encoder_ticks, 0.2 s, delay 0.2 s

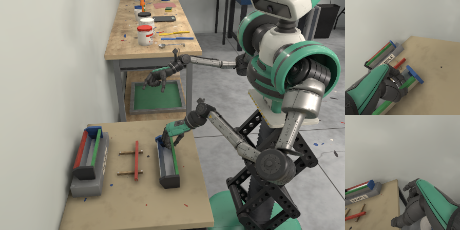R joints -10 37 11 114 61 -44 44, 491 -274 141, 34 75 -56, 91 -42 -1, 57, tips 14 -2 125, 15 95 126, 6 44 74, -10 40 66, -22 39 59. L joints 30 38 -60 121 7 -71 59, 426 47 52, 13 -6 -99, -97 18 -14, 6, tips 15 -37 124, 20 -60 125, 4 -57 125, -12 -54 121, -27 -56 109. Torso joints 351. Base. Camera 498 999 813, -7 -84 -55, -100 9 -2
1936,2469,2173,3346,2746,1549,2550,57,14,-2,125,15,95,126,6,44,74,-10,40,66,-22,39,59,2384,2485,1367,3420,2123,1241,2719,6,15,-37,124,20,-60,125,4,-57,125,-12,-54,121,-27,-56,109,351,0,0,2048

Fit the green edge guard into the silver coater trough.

1936,2469,2173,3347,2746,1549,2551,57,15,-2,125,15,95,126,6,44,74,-10,41,66,-21,39,60,2368,2505,1380,3424,2132,1287,2732,0,14,-50,119,20,-51,122,4,-54,123,-12,-52,121,-27,-56,109,351,0,0,2048
